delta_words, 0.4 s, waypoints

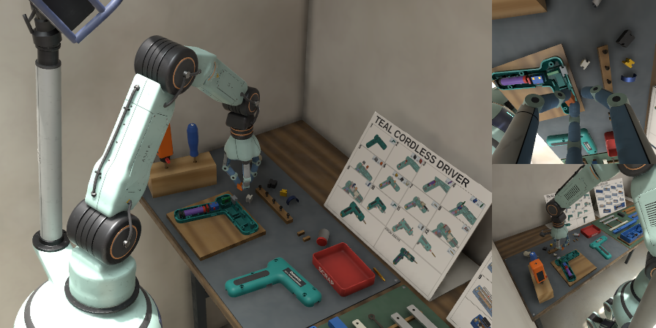R -8 1164 1493, 2 100 -5, 96 -3 -28, 17, tips 0 -14 146, 18 10 147, -12 8 147. Base. Camera 1263, 0 59 80, 100 0 0

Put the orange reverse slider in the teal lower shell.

R right 7 down 47 near 17 cw 12 tipright 1 close 15t500507497i500500500m506490495 B500500500
